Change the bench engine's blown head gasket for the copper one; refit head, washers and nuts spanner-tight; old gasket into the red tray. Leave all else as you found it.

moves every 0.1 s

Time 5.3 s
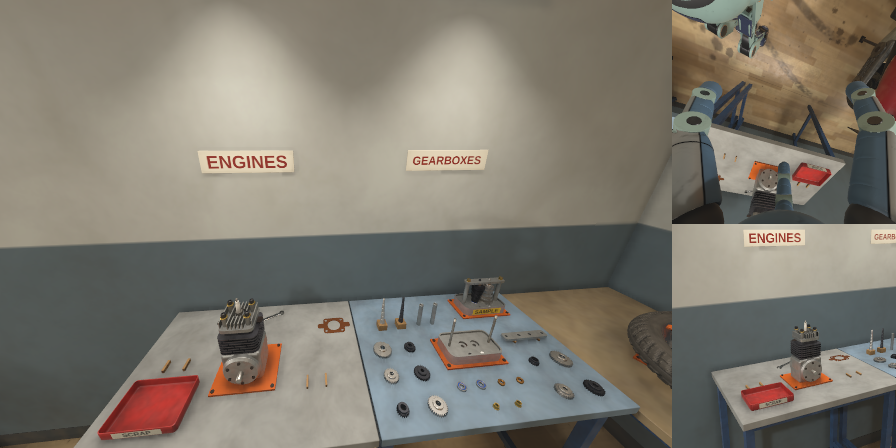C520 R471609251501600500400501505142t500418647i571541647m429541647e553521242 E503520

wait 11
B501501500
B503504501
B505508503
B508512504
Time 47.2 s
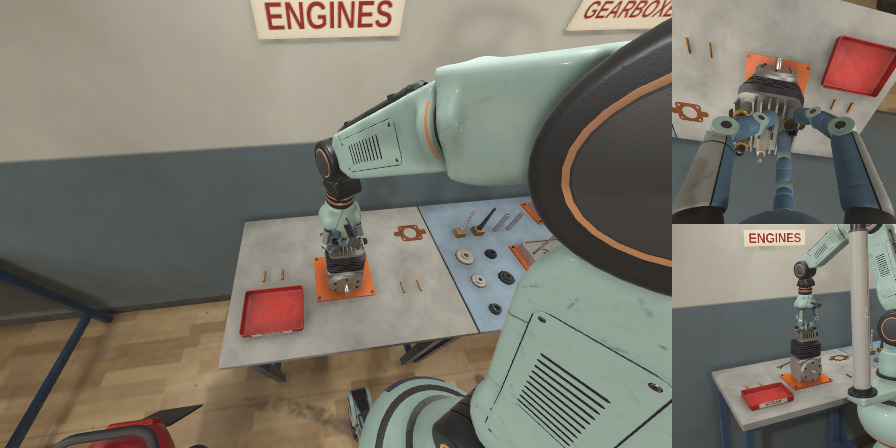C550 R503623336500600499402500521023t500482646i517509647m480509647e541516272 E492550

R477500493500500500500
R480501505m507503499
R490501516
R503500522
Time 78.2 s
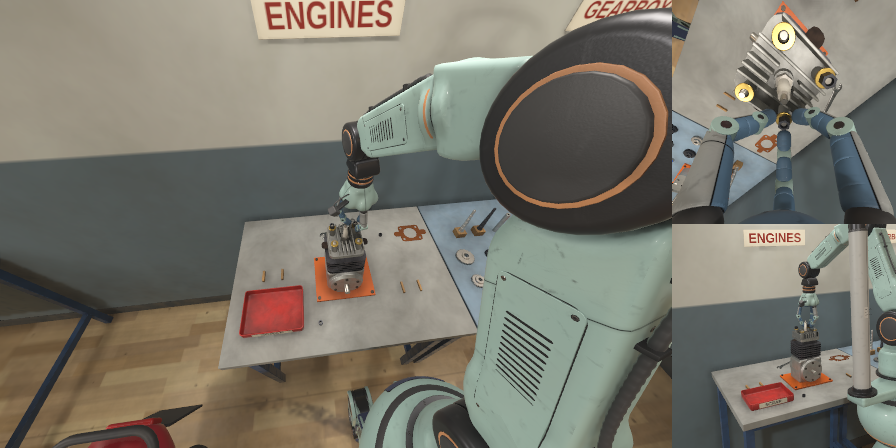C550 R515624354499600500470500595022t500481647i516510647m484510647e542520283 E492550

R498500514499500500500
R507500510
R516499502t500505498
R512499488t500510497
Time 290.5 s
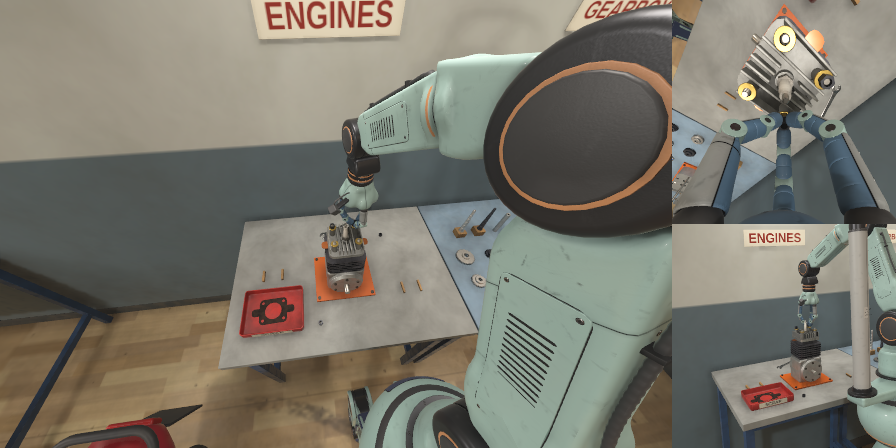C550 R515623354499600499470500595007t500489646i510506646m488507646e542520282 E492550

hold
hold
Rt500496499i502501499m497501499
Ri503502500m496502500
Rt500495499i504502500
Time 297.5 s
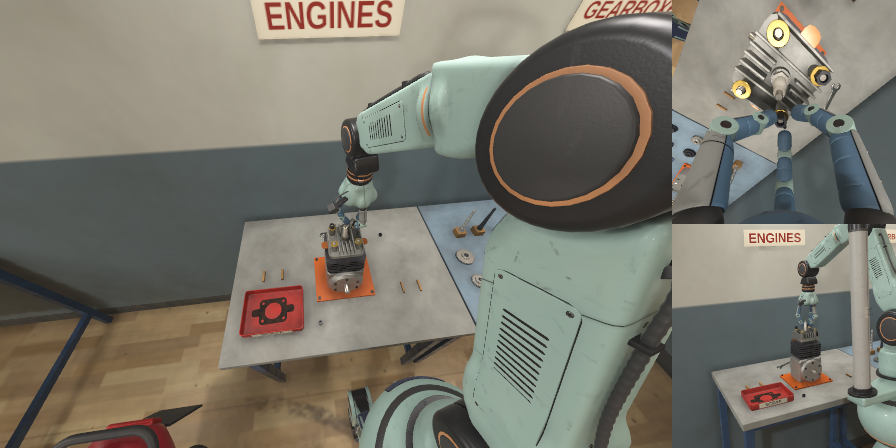C550 R514623356499600499470501595024t500480646i520507647m484510647e541520284 E492550

R489502505
R486501493500499500500t500505498
R497500484t500506498
R512500481500500500500
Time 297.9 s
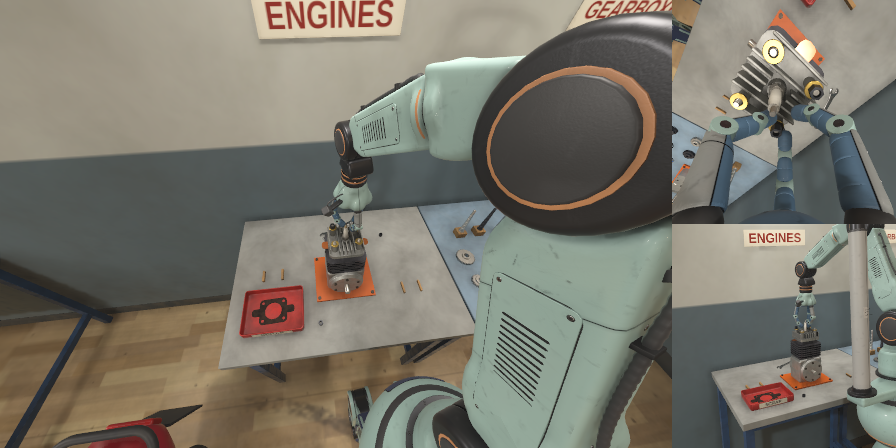C550 R511624353500600499469501595023t500482646i520507647m484511647e541520283 E492550

R520500488m500499500
R519501499
R513500514
R505500524
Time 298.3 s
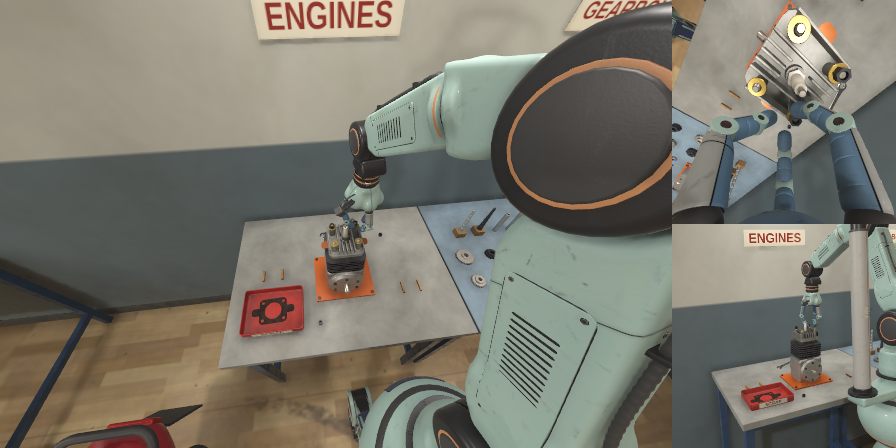C550 R518623354499600499470501595025t500482646i525501648m483510647e543519282 E492550

R493501520
R483501510m500499500
R479500496i498500499
R479500487
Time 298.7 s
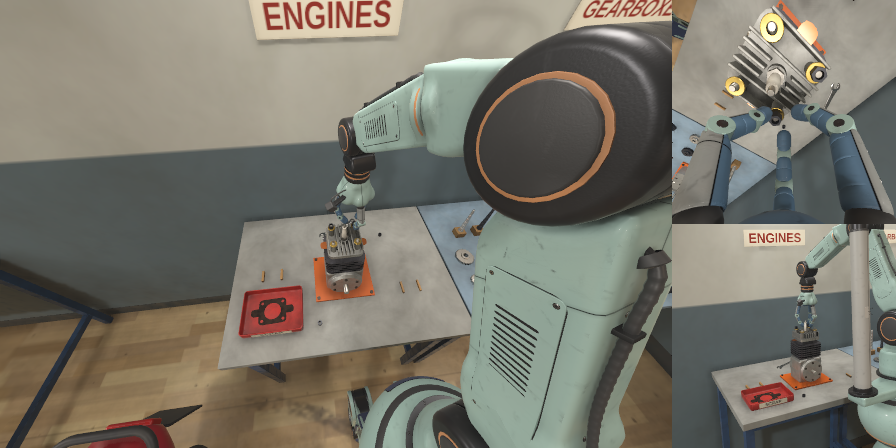C550 R513624357500600498469502595027t500476648i520506648m483510647e540522285 E492550

R492500482t500505498
R510500481
R521500488m500497499
R520501499
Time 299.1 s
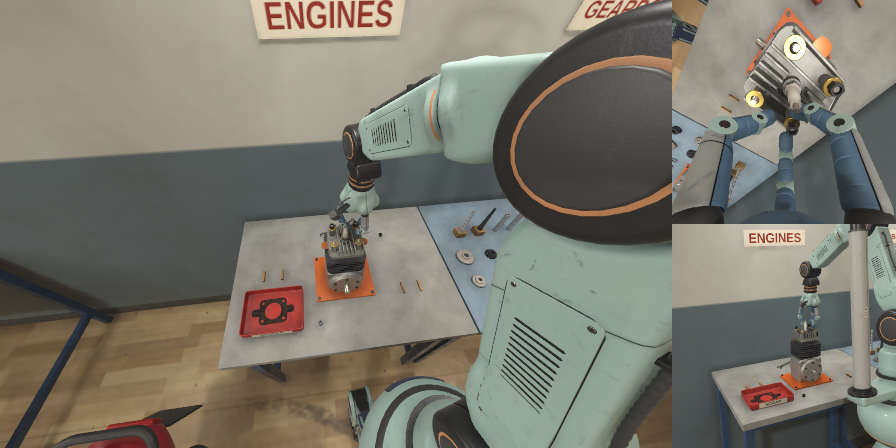C550 R516624351499600499470501595025t500481646i521505647m482511647e542519280 E492550

R513500514
R505500524
R493500520i497503500
R483500509
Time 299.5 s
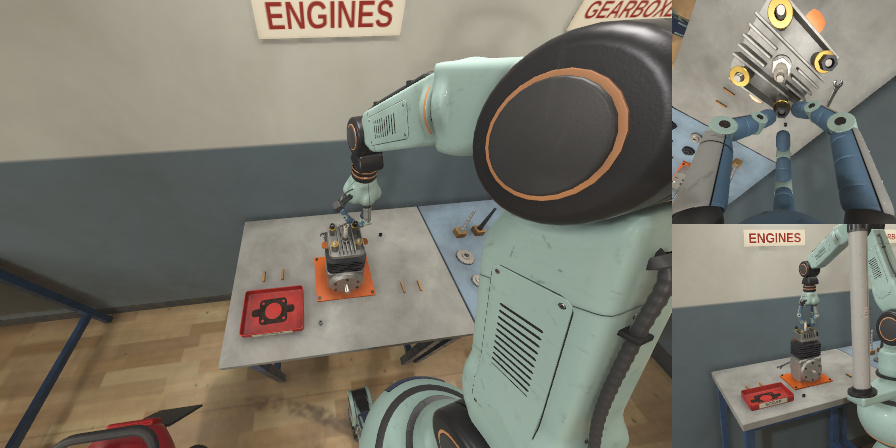C550 R516624358499600498470501595025t500480646i522505647m483509646e542521285 E492550

R479501496
R479500487t500504499
R492500482t500506498
R511500481
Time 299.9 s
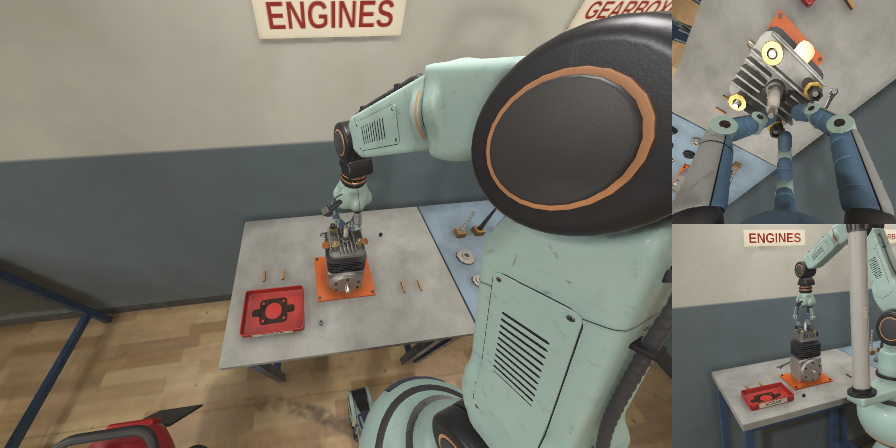C550 R512624352500600499470501595025t500481646i520506647m484514647e541520283 E492550

R521501488
R521501498m500495500
R513500514
R504500524
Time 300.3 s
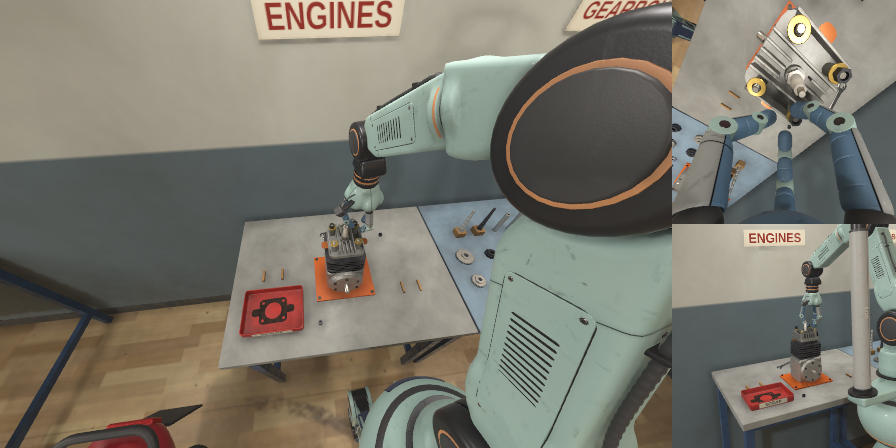C550 R518624354499600499470501595026t500481646i525501647m484511647e543519282 E492550

R493501520i497503500
R483501510i494505500
R479500496
R479500487
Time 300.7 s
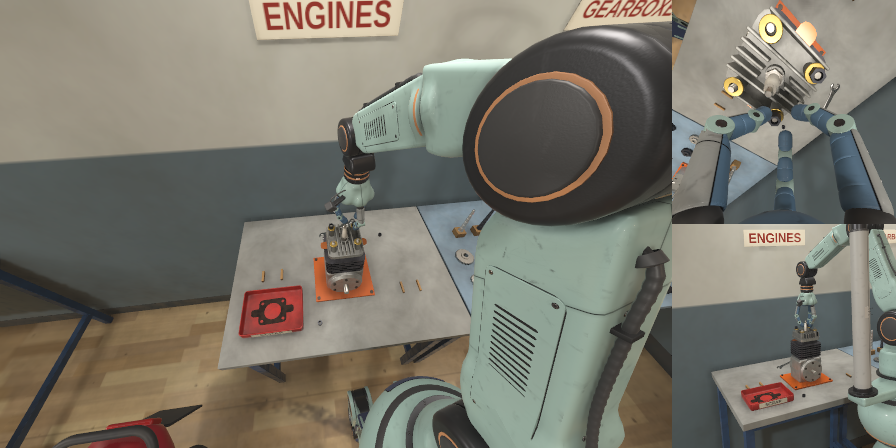C550 R512624356500600499469501595027t500477647i520506647m484511647e540522286 E492550

R493500482
R511500481
R521500489m500499500
R519500498
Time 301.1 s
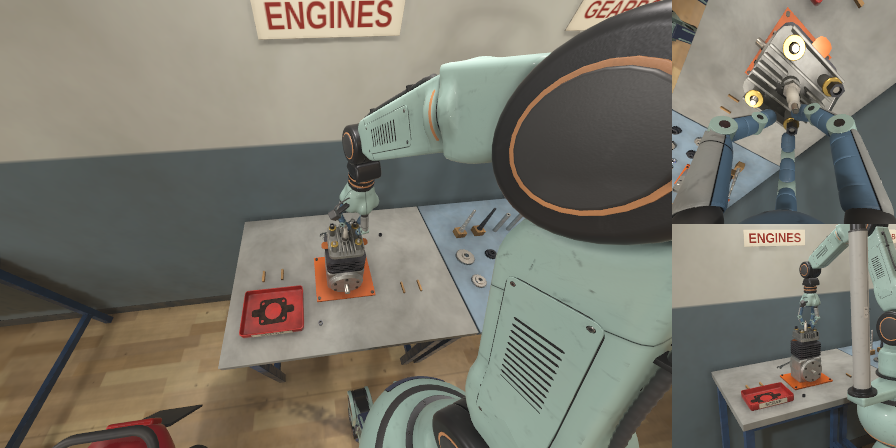C550 R516624351499600499470501595025t500481646i520506647m483514648e542519280 E492550

R505500507
R492500512
R492501509m500499500
hold
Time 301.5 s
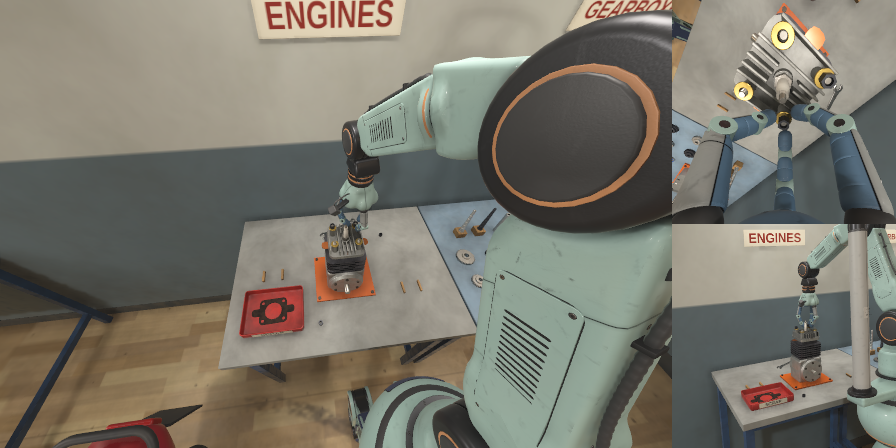C550 R515624354500600499470501595024t500481646i520506647m484511647e542520283 E492550

R500500500
hold
R500498500
R500489500
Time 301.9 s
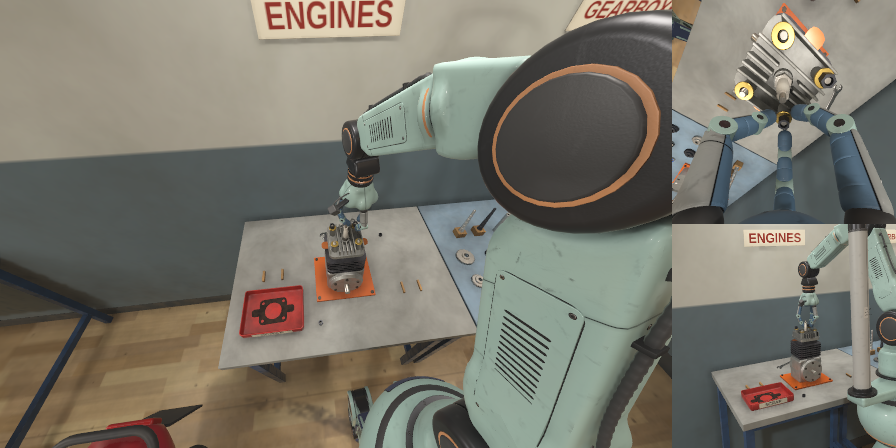C550 R515623354500600499470501595024t500481646i520506647m483511647e542520283 E492550

R501479501
R503470503500498500500
R507467508500494500500
R515477519500489500500
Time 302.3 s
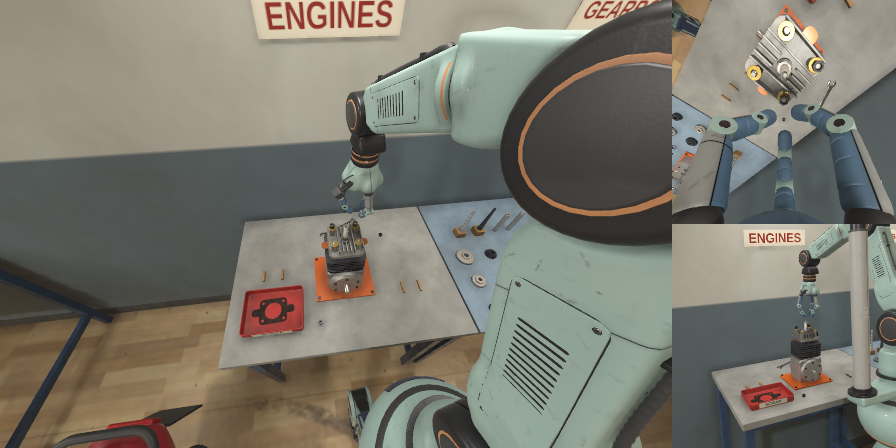C550 R517611357499600499464501593024t500481646i520506647m484511647e543518280 E492550

R523490529500484499500
R528501534500481499500
R528508533500481499500
R526516530500481500500
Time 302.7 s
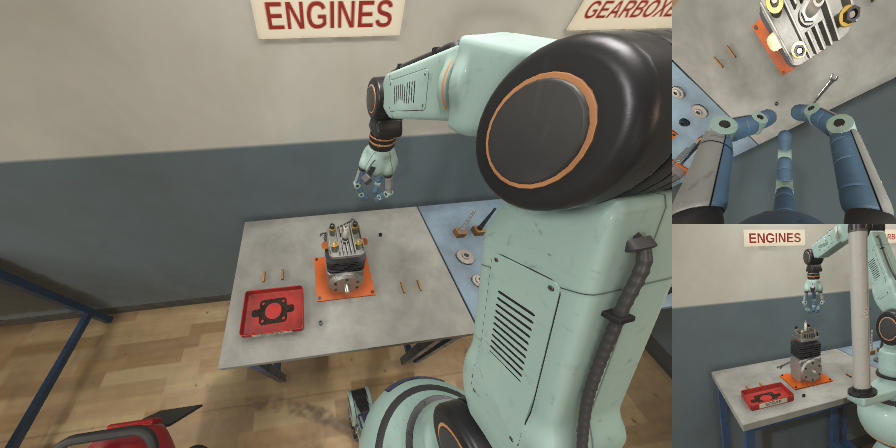C550 R529612371500600498440501580024t500481646i520506647m483511647e545523289 E492550

R523524528500481500500
R520530524500482499500
R518535521501481499500
R515537519501481500500
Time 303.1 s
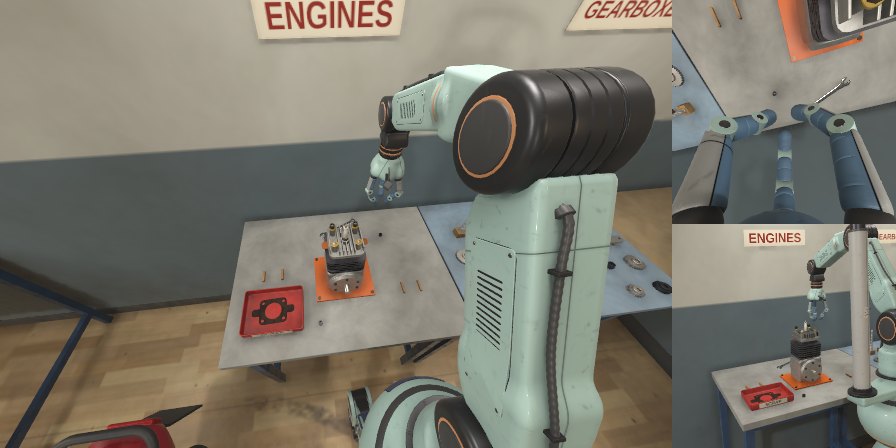C550 R537625381500600498420501560024t500481646i520506647m483511647e546530300 E492550

R514538517501482500500
R513539516501481499500
R513540515501481499500
R512540513500481500500
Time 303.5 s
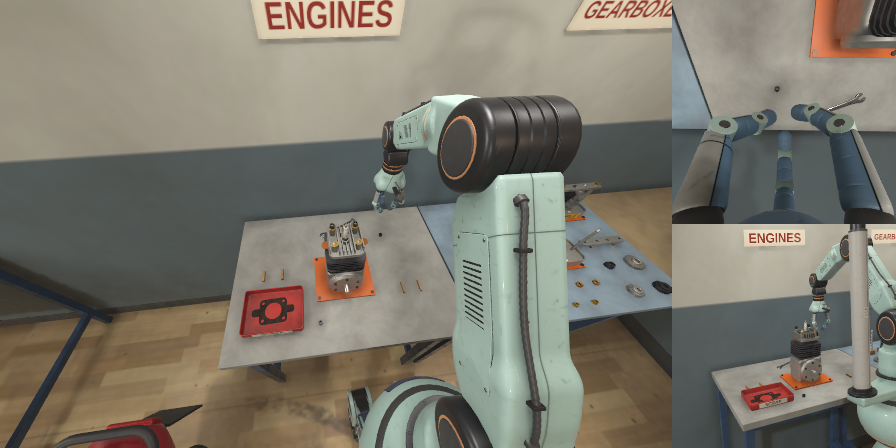C550 R542640387501600499407501538024t500481646i520506647m483511647e548539310 E492550

R510541512500482500500
R508542510501481500500
R506542507501481500500
R504542504501482499500
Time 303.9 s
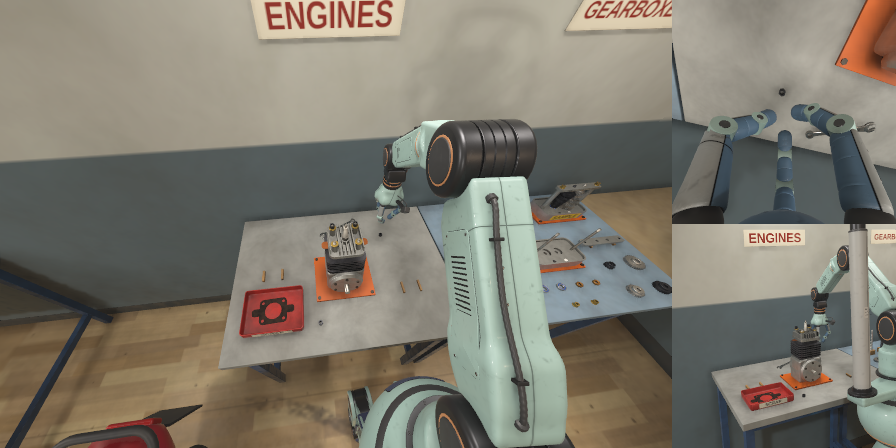C550 R546661392501600499400501507024t500481646i520506647m483511647e549549319 E492550

R502542502500483499500
R500538501500489500500
R500532501501496500500
R500526500501499500500
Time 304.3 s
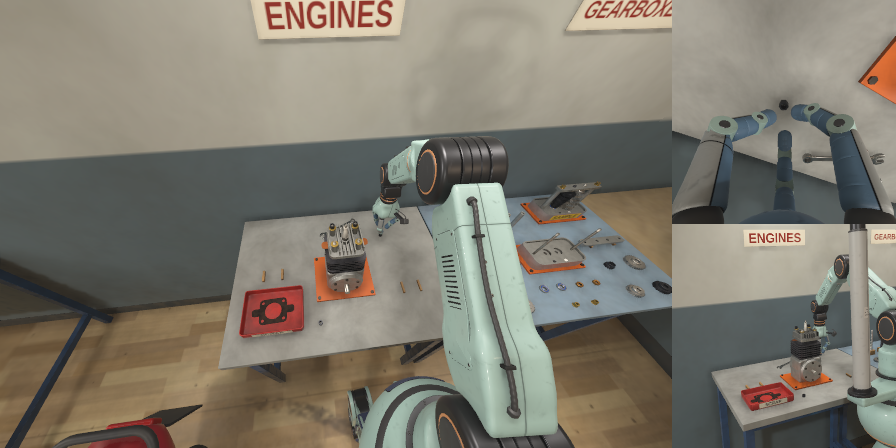C550 R546676392501600500400501494024t500481646i520506647m483511647e549558325 E492550

R500522499
R500513499
R500504500
hold
hold
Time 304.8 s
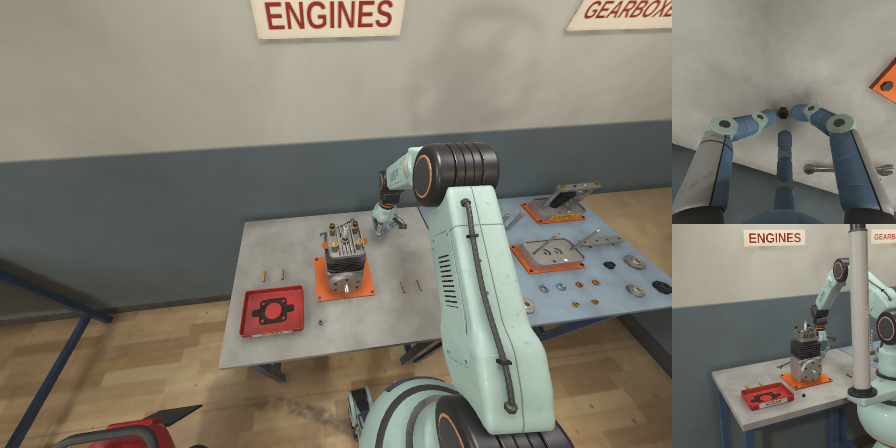C550 R546681392501600500400501493024t500481646i520506647m483511647e549562327 E492550

R501504500499499501500
R502508500499498501500
R502509500
R500508501
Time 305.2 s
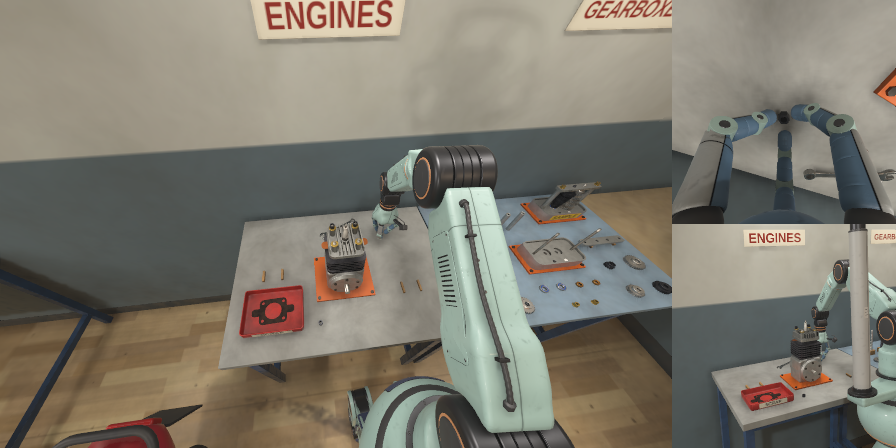C550 R547684392500600499400500492024t500481646i520506647m483511647e549564328 E492550

R500507500
R500506500
R500504500
hold
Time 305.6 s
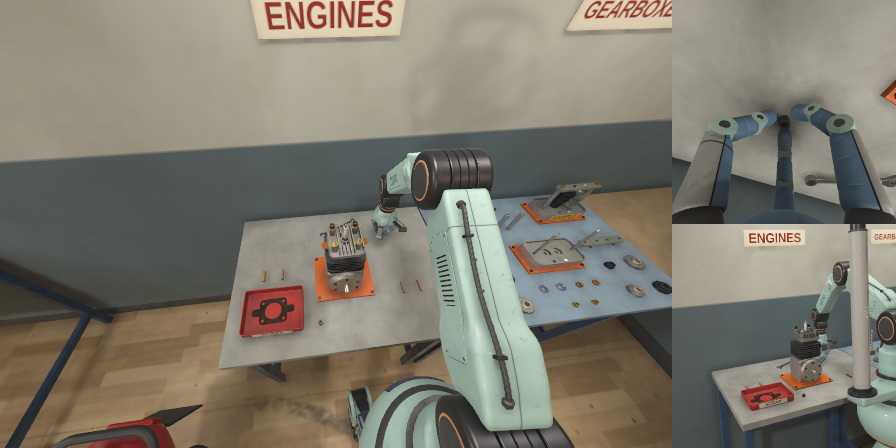C550 R547686392500600499400500492024t500481646i520506647m484511647e549565328 E492550

Ri499501500
Ri498502500
Rt500503501i492501499m505496499
hold
Rt500503501i494499500m505496500
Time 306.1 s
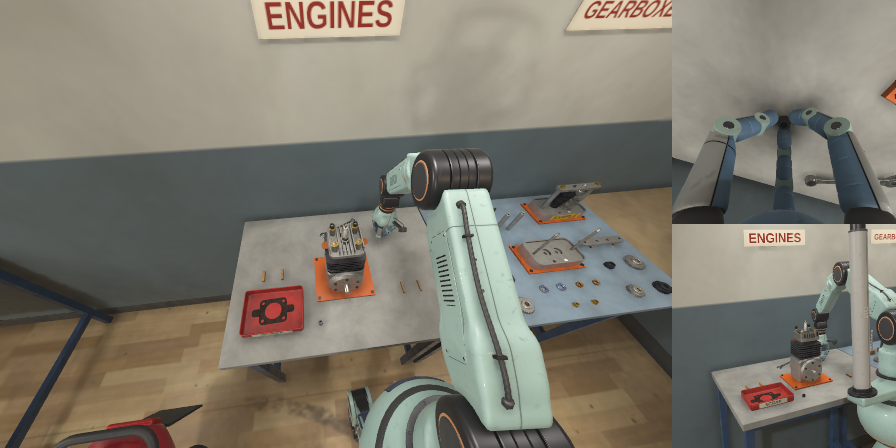C550 R547686392500600499400500492015t500484647i514507646m487508647e549565328 E492550

Rt500505500i495498500m504497500
Rt500505500i496498500m504497500
Rt500503500m503498500
Rt500504497i493496496m507496496
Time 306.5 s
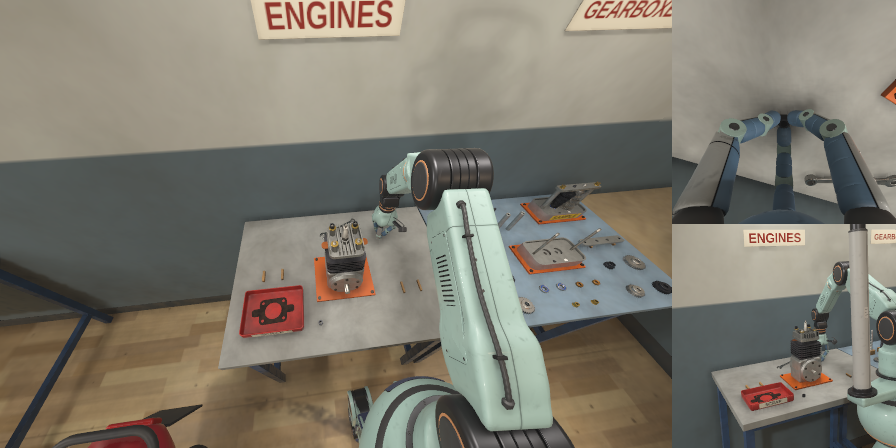C550 R547686392500600499400500492010t500487647i512507648m489506648e549565328 E492550

R500499500t500509495i487493492m513493492
R500493500t500513492i483490488m517490488
R500484500t500512493i484491489m516491489
R500475500i484491490
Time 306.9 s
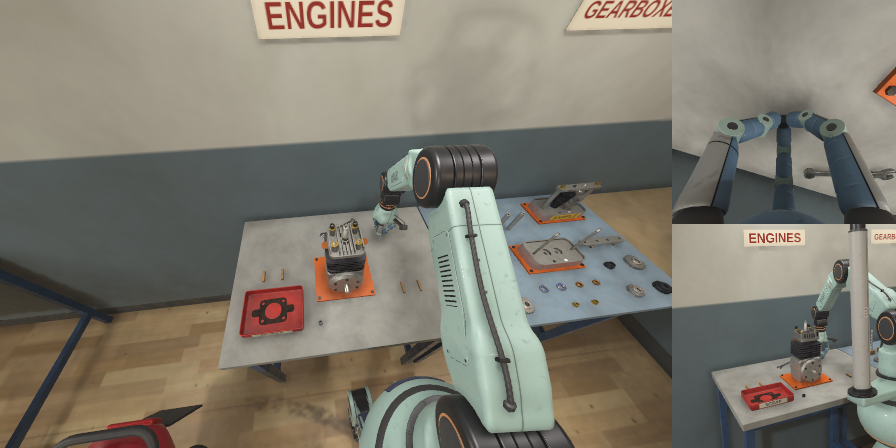C550 R547681392500600499400500492007t500487646i510506646m491505646e549563327 E492550

R500467500t500512494
R499459499
R498453497
R496451493499501501500
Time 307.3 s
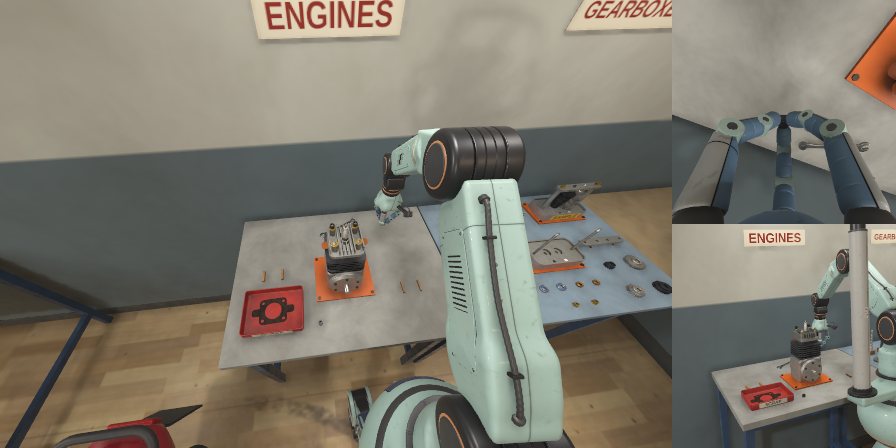C550 R546663391500600499400500492007t500487646i510505646m491505646e549553321 E492550

R494451489
R491451485500501500500
R489453482500501500500
R488453480499501500500
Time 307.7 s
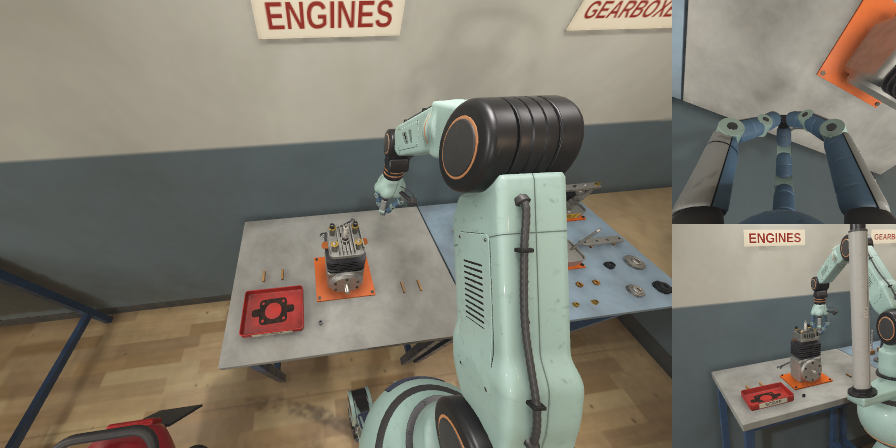C550 R542642384500600499400499494007t500487646i510505646m491505646e548539310 E492550

R488454478499501500500
R487455477499501500500
R486457476499502500500
R484459473
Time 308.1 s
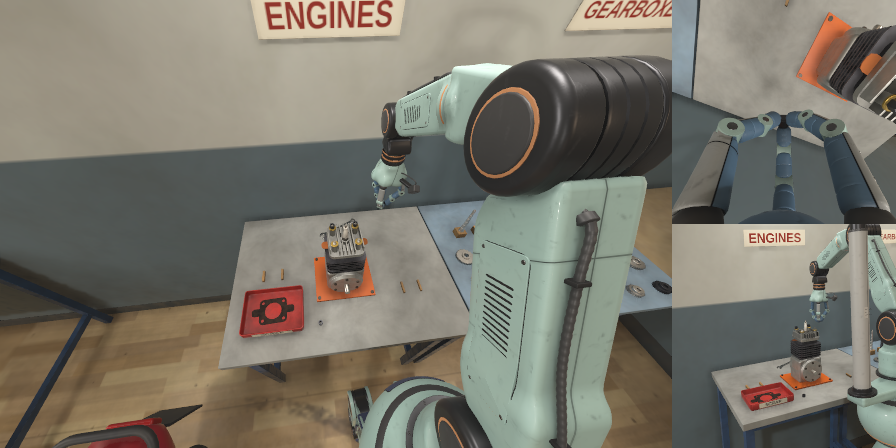C550 R536623374500600499400500496007t500487646i510505646m491505646e547528297 E492550

R482463469
R479469465500501500500
R477475462
R477485461499501500500
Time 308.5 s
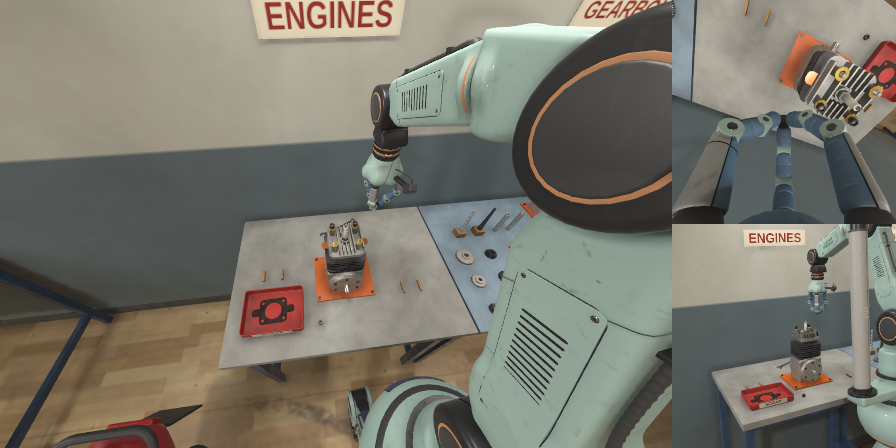C550 R527610358500600500400500497007t500487646i510505646m491505646e546519281 E492550

R478494462
R479499465499501501500
R481501469
R486507475
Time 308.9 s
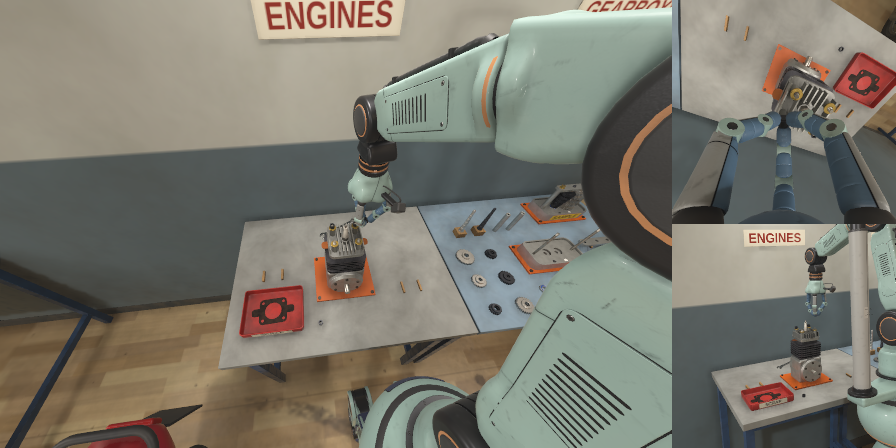C550 R519610344500600499400500498007t500487646i510505646m491505646e546514270 E492550

R490514482
R494517491
R497516497
R500510500
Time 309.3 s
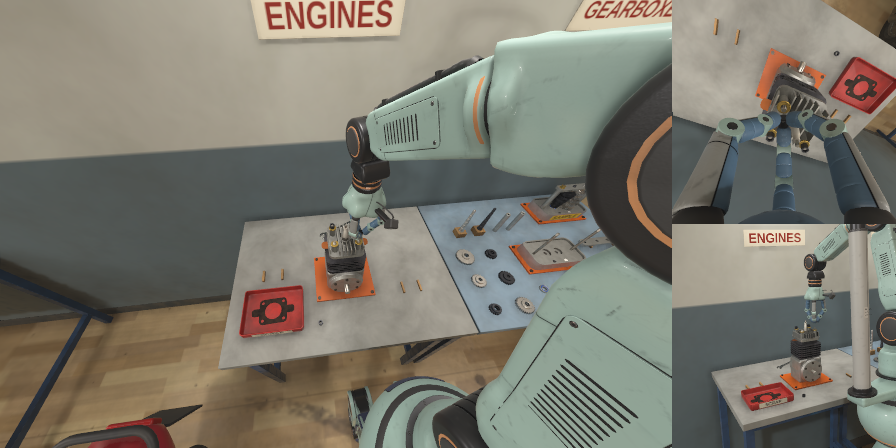C550 R517617340500600499400500498007t500487646i510505646m491505646e546514269 E492550

hold
hold
hold
R499504501
R499508501
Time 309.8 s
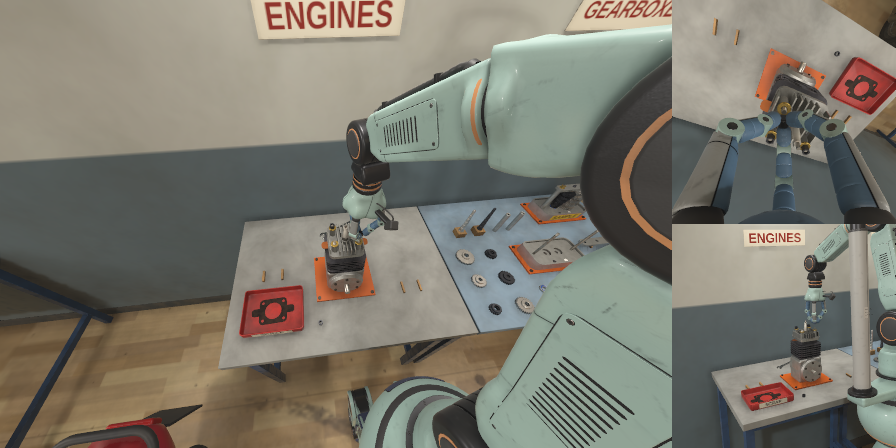C550 R517617340500600499400500498007t500487646i510505646m491505646e546515270 E492550

R499510501
R499509501
R499508500
R499506500
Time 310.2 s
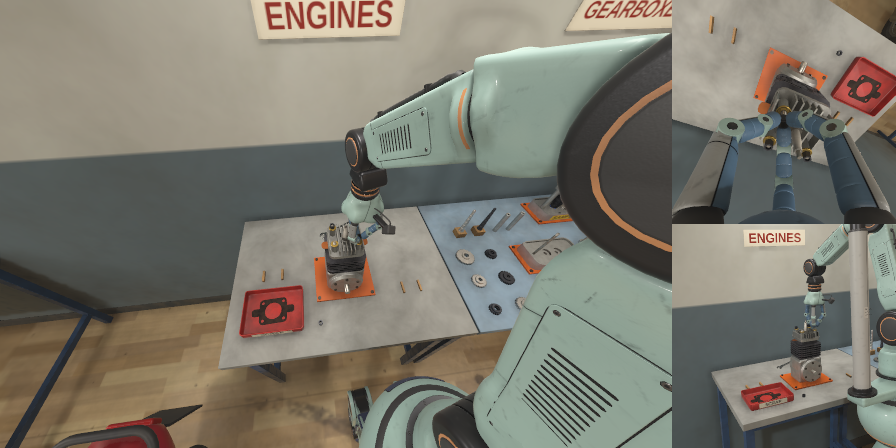C550 R516621340500600499400500498007t500487646i510505646m491505646e545515272 E492550

R500504500
R500504500500503500500
R500503500500517500500
R500501501501531500500i485492491m514491491
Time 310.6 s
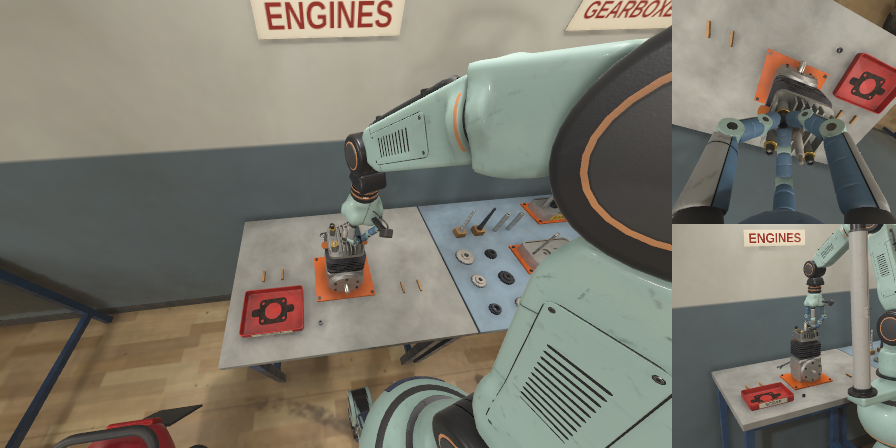C550 R516623340500600499400500509007t500487646i511505646m491505646e545516272 E492550

R500501500500538500500
R500501500500538500500
R499501500500524500500
R499501500500509500500
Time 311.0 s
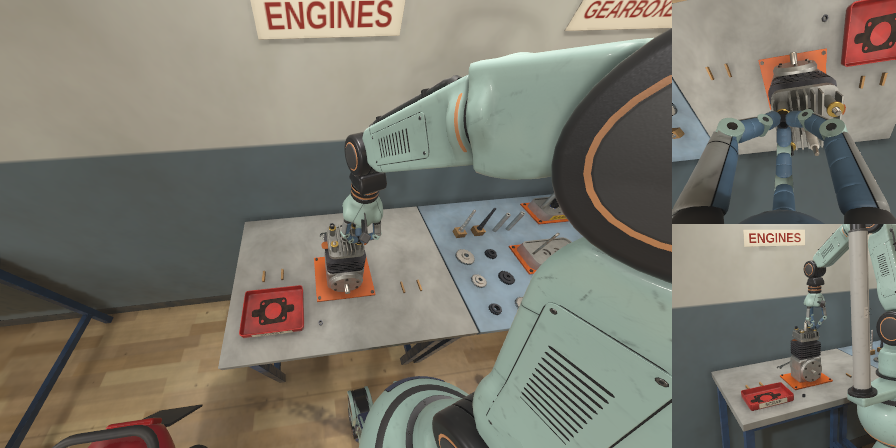C550 R516623340500600499416500554007t500487646i510505646m491505646e545515272 E492550

hold
hold
Rt500495500i503502500m497502500
Rt500495499
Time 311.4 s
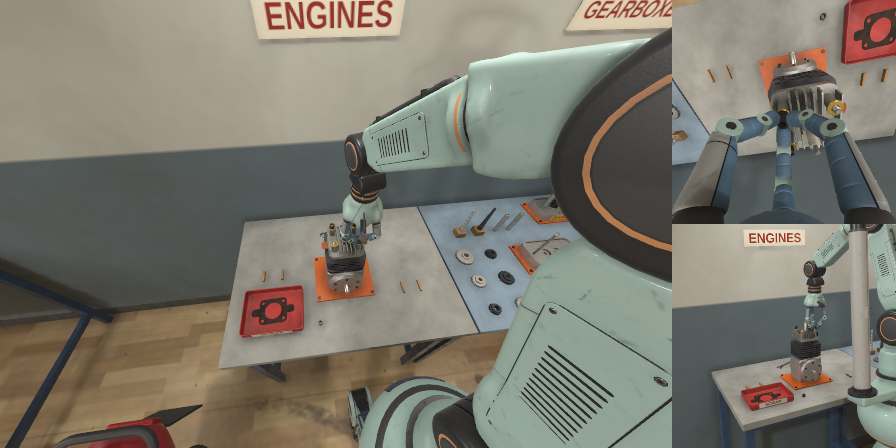C550 R516623340500600499417500555009t500486646i511505646m490505646e545515272 E492550

Rt500495499i504502500m496502500
Rt500497500i504502500m496502500
Rt500499501i504503500m496502500
Rm496503500
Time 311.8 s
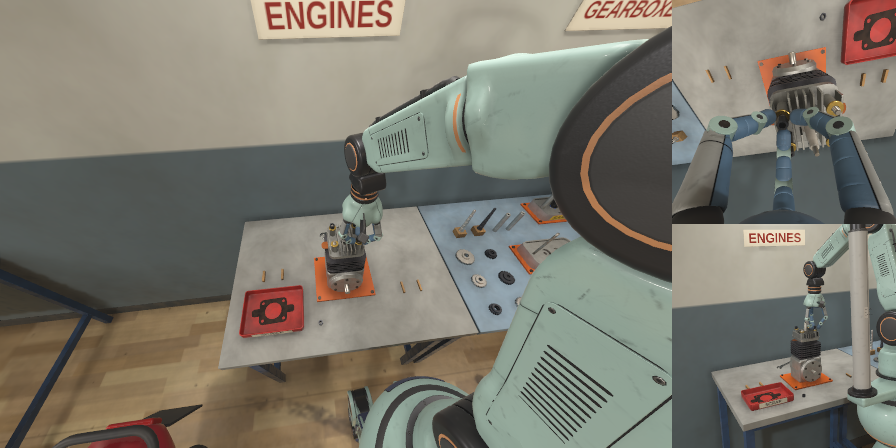C550 R516623340500600499416500555020t500481646i516508646m485508646e545515272 E492550

Ri501502501m498502501
hold
hold
R494499504
R489498506
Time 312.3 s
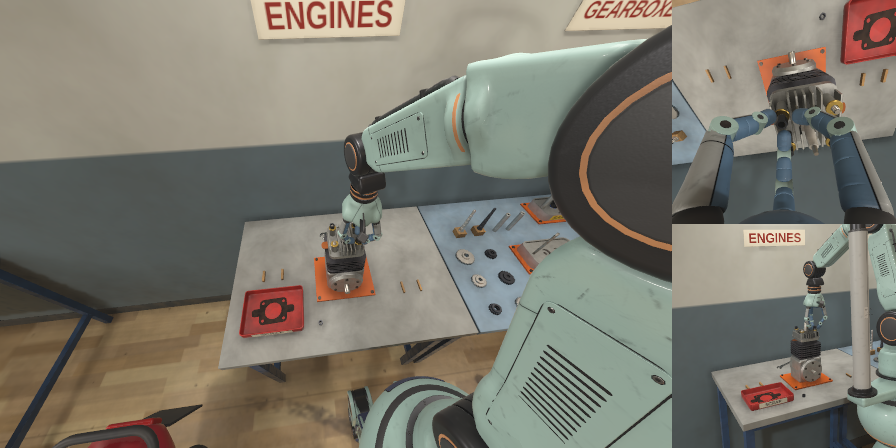C550 R515623341500600499416500555022t500481646i517510647m483510647e544516273 E492550

R490499496
R494500485t500506499
R507500485t500511497
R522500492t500506498
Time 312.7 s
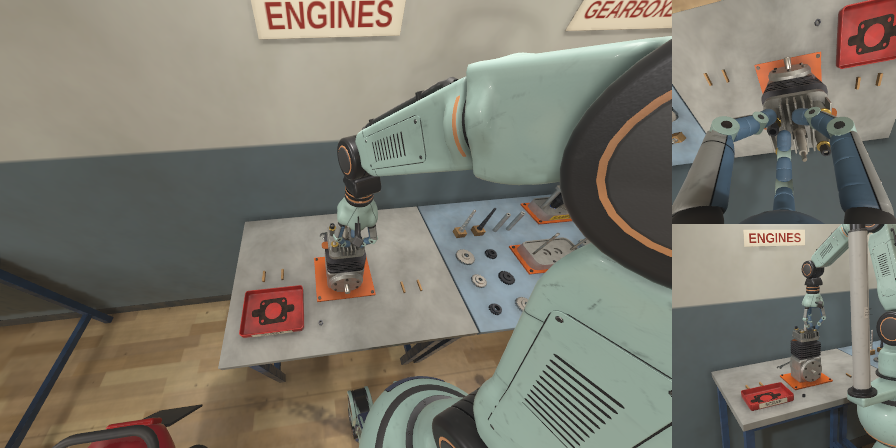C550 R513623338500600499416500555022t500481647i517510647m484510647e545515270 E492550

R523501503t500499500m500499500
R516501512t500496501m499491499
R501500519m501495499
R488500522
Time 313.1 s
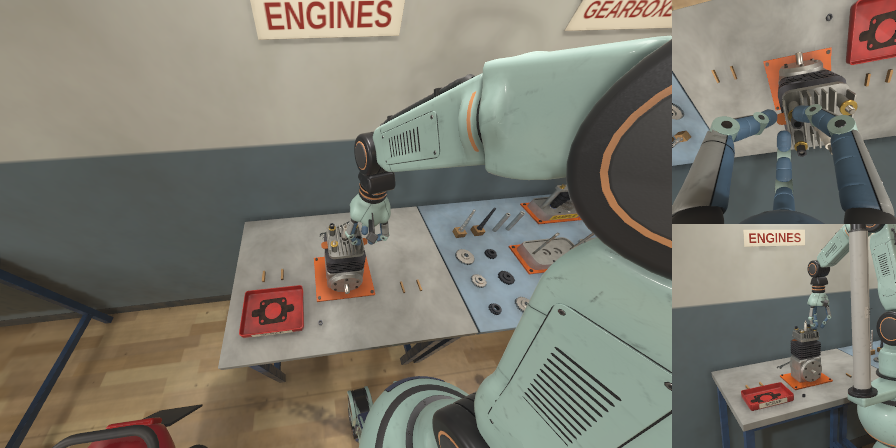C550 R520623341499600499416500555024t500482646i522506648m483510647e545515272 E492550

R482501512i493504499
R481501497i493502499
R486500483t500499500
R492500476t500504499
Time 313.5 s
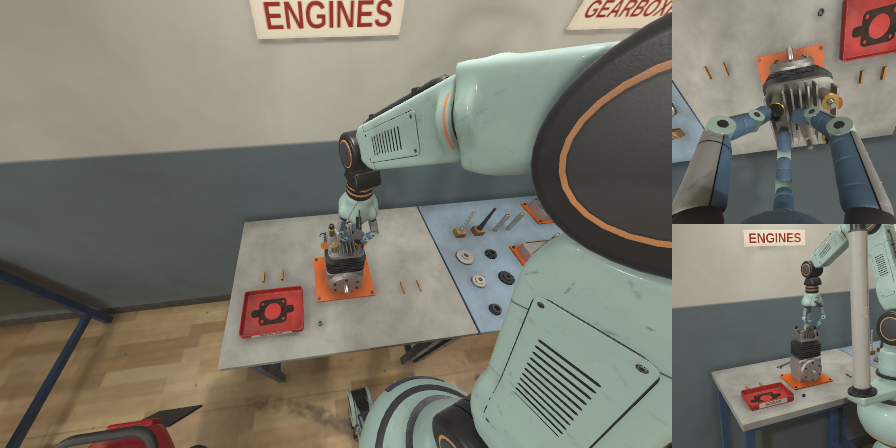C550 R513623341500600499416501555026t500476648i517509647m483510647e543516273 E492550

R506500482
R521500493
R523500505m500498500
R516500512m500492499
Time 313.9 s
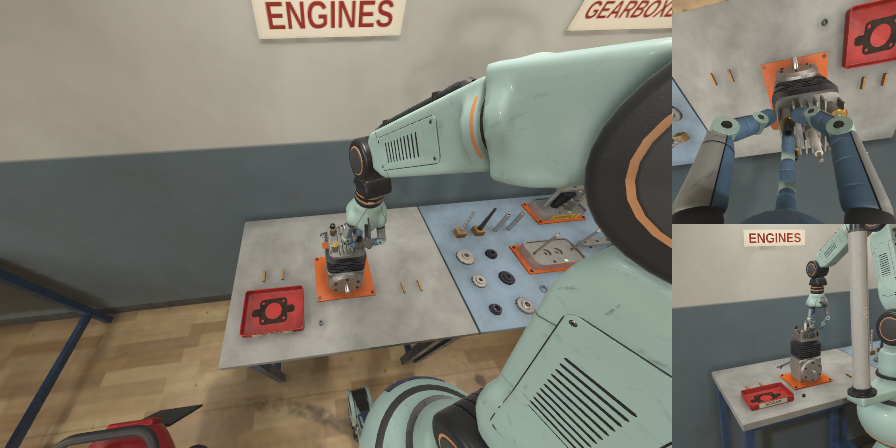C550 R519623338499600499416500555025t500482647i517508647m482514648e546514269 E492550

R501500519500500500500
R489500521
R482501512i495504499
R481501498i493504499
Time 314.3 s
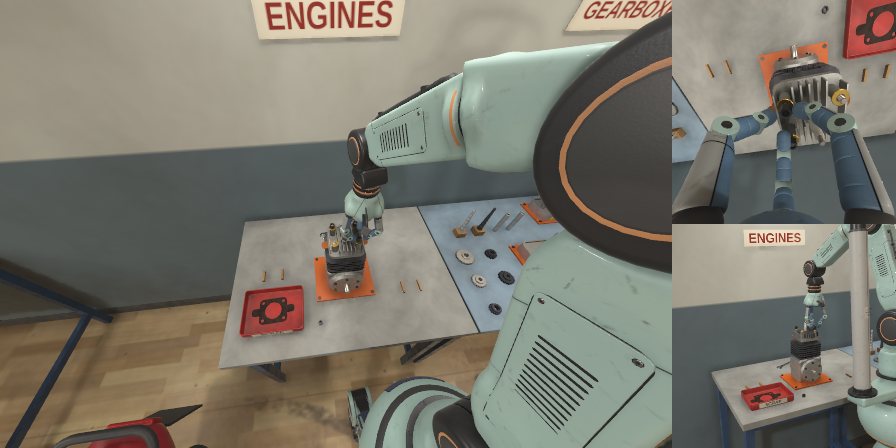C550 R516623344500600499416500555024t500482647i520508648m483509647e544516275 E492550

R486500483
R492500476t500503499i500499500
R505500482
R521500493
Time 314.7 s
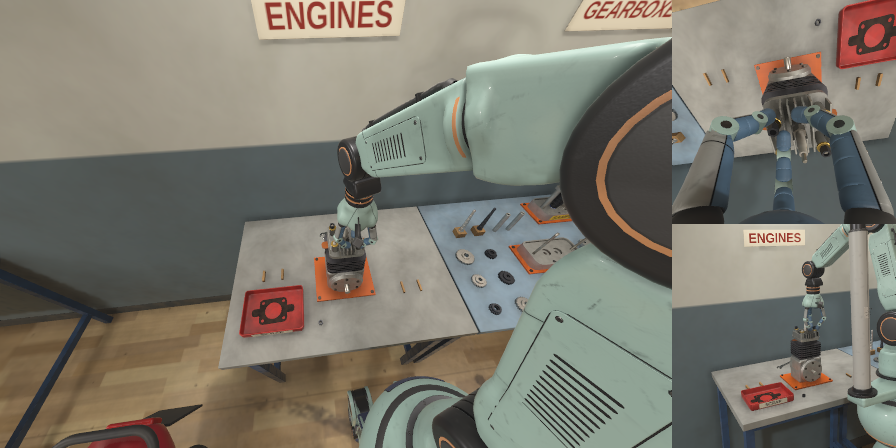C550 R515623337500600500416500555024t500481647i518508647m483511647e545515270 E492550

R524500504m500497499
R516500512
R501500519
R488500522
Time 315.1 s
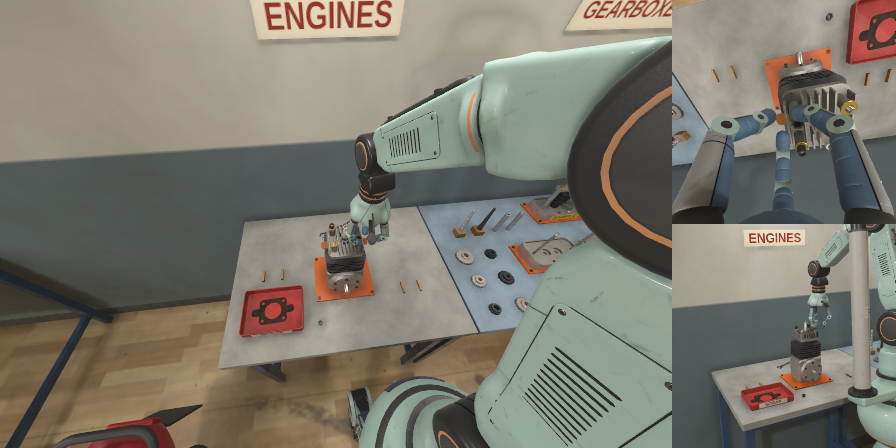C550 R520623341499600499416500555024t500481647i522504647m482509646e545515272 E492550

R481501511i496504500
R481501497i494504500
R487500484
R492500477t500503499
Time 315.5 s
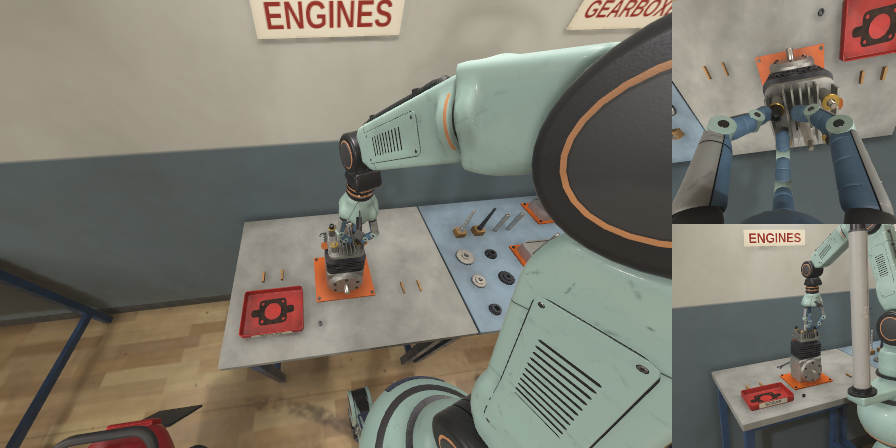C550 R514623341500600499416500554027t500476648i520506647m482508646e543516273 E492550

R505500482
R521500493
R524500504m500496500
R516500511m500492499
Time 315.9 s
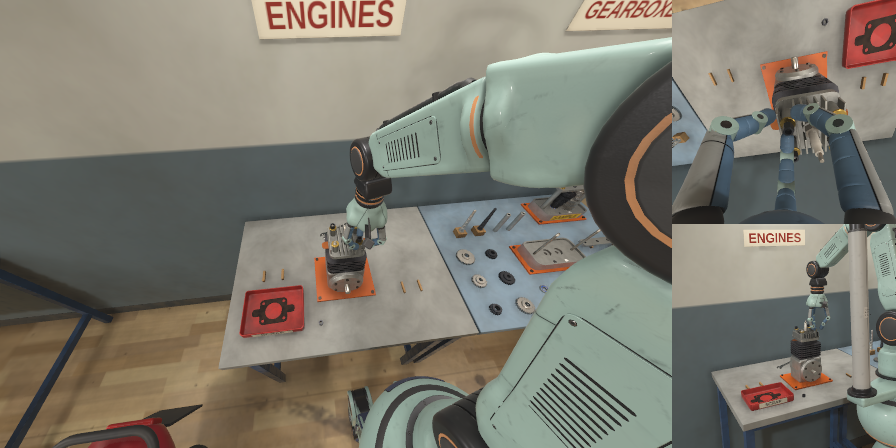C550 R519623338499600499416500555026t500480647i520506648m481512647e546514269 E492550

R501500519
R488500522
R482501511i497503500
R481500497i493506499
